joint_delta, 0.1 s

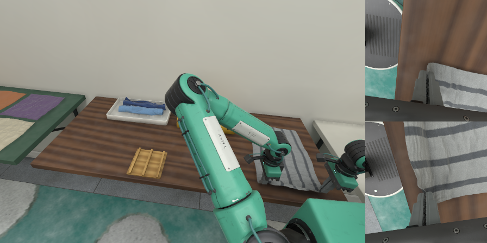R joints 126 37 -123 137 -77 58 4, 375 -126 47, 0 8 -100, 100 -10 0, 2. L joints 126 30 -125 132 -74 55 -5, 398 99 36, -1 -9 -100, 100 -3 -1, 2. Torso joints 471. Base. Camera -92 421 698, 78 4 -62, 8 -100 4

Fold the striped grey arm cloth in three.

R508508510477529517462503 L506506517478532524459498
